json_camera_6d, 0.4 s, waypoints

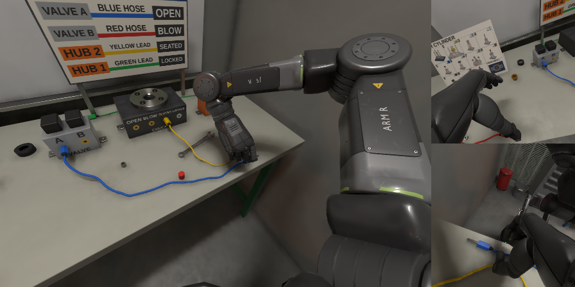R 83 31 517, 17 58 80, 48 66 -58, 17, tips 17 24 107, 17 69 108, 6 44 75, -10 40 66, -22 39 60. L -448 85 124, 13 54 83, 67 57 -48, 96, tips 15 12 123, 21 -106 124, 4 -106 125, -13 -107 122, -28 -104 102. Base. Head -33 36. Camera 432, 10 -71 -70
{"right": {"position": [0.083, 0.031, 0.517], "rotation": [0.860, -0.481, 0.171, 0.482, 0.655, -0.582], "gripper": 0.017, "thumb": [0.017, 0.024, 0.107], "index": [0.017, 0.069, 0.108], "middle": [0.006, 0.044, 0.075], "ring": [-0.010, 0.040, 0.066], "little": [-0.022, 0.039, 0.060]}, "left": {"position": [-0.448, 0.085, 0.124], "rotation": [0.732, -0.618, 0.286, 0.668, 0.570, -0.478], "gripper": 0.096, "thumb": [0.015, 0.012, 0.123], "index": [0.021, -0.106, 0.124], "middle": [0.004, -0.106, 0.125], "ring": [-0.013, -0.107, 0.122], "little": [-0.028, -0.104, 0.102]}, "base": [0.000, 0.000, 0.000], "head": [-0.577, 0.627]}

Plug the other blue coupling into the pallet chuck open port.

{"right": {"position": [0.109, 0.055, 0.564], "rotation": [0.836, -0.512, 0.195, 0.523, 0.638, -0.565], "gripper": 0.017, "thumb": [0.017, 0.023, 0.107], "index": [0.017, 0.070, 0.108], "middle": [0.006, 0.044, 0.075], "ring": [-0.010, 0.040, 0.066], "little": [-0.021, 0.039, 0.060]}, "left": {"position": [-0.449, 0.085, 0.124], "rotation": [0.732, -0.618, 0.286, 0.668, 0.569, -0.479], "gripper": 0.096, "thumb": [0.015, 0.012, 0.123], "index": [0.021, -0.106, 0.124], "middle": [0.004, -0.106, 0.125], "ring": [-0.013, -0.107, 0.122], "little": [-0.028, -0.104, 0.102]}, "base": [0.000, 0.000, 0.000], "head": [-0.574, 0.627]}
